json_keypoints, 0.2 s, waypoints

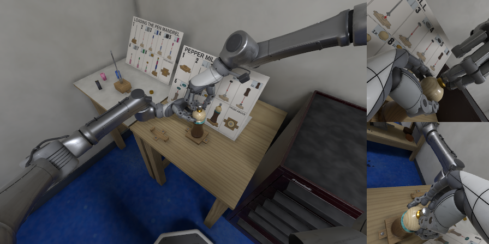R 568 -117 196, 1 0 -100, 0 100 0, 22, tips 15 31 134, 26 70 136, 7 70 135, -11 43 71. L 573 -115 144, -66 -75 -3, -75 66 0, 46, tips 13 -19 134, 25 -81 135, 7 -81 135, -11 -47 60. Base. Camera 133 -9 624, 64 -7 -76, -11 -99 0
{"right": {"points": [567.7, -116.5, 316.4, 568.3, -138.2, 196.5, 568.3, -95.9, 196.3], "thumb": [15.4, 31.2, 134.2], "index": [26.1, 69.6, 135.6], "middle": [6.6, 69.9, 135.1], "ring": [-10.5, 43.1, 70.8]}, "left": {"points": [652.4, -25.1, 146.6, 548.0, -92.9, 143.6, 597.5, -136.8, 143.5], "thumb": [13.4, -18.8, 133.9], "index": [25.4, -80.8, 135.4], "middle": [6.9, -81.5, 134.8], "ring": [-10.7, -46.8, 60.3]}, "base": [0.0, 0.0, 0.000]}

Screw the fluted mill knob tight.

{"right": {"points": [569.1, -116.7, 316.3, 577.3, -135.9, 196.3, 560.0, -97.9, 196.3], "thumb": [15.0, 31.7, 134.1], "index": [26.3, 70.0, 135.6], "middle": [6.6, 70.3, 134.9], "ring": [-10.6, 43.1, 71.0]}, "left": {"points": [652.6, -25.1, 146.6, 553.6, -97.7, 143.7, 592.2, -132.0, 143.6], "thumb": [15.4, -40.8, 129.9], "index": [24.7, -71.7, 134.4], "middle": [6.2, -70.5, 131.7], "ring": [-10.7, -46.8, 60.2]}, "base": [-0.1, -0.1, 0.000]}
